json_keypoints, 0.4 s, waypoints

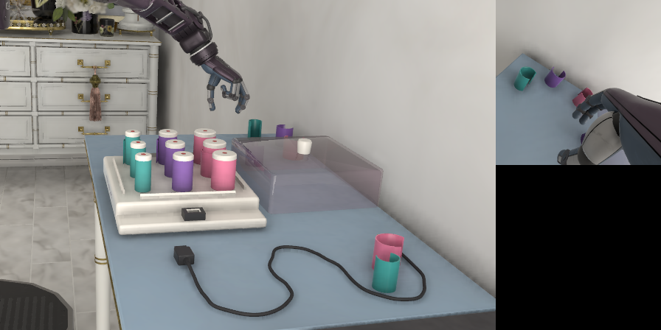R 594 -216 103, 0 0 -100, 97 -26 0, 45, tips 13 10 105, 20 67 105, 5 68 105, -8 34 55, -18 33 50. Base. Camera 249 -1611 418, 27 92 -30, 96 -26 7
{"arm": {"points": [594.4, -215.7, 222.7, 562.9, -207.8, 102.7, 625.2, -224.6, 102.6], "thumb": [12.9, 10.4, 104.6], "index": [20.4, 67.3, 105.1], "middle": [5.4, 67.8, 105.1], "ring": [-8.4, 34.0, 55.3], "little": [-17.6, 33.1, 49.6]}, "base": [0.0, 0.0, 0.000]}

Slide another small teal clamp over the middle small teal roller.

{"arm": {"points": [696.7, -118.7, 202.0, 665.7, -113.5, 81.7, 729.5, -124.1, 82.3], "thumb": [13.0, 10.6, 104.6], "index": [20.4, 68.1, 105.1], "middle": [5.4, 67.6, 105.0], "ring": [-8.5, 33.8, 54.9], "little": [-18.2, 33.2, 49.0]}, "base": [0.0, -0.1, 0.000]}
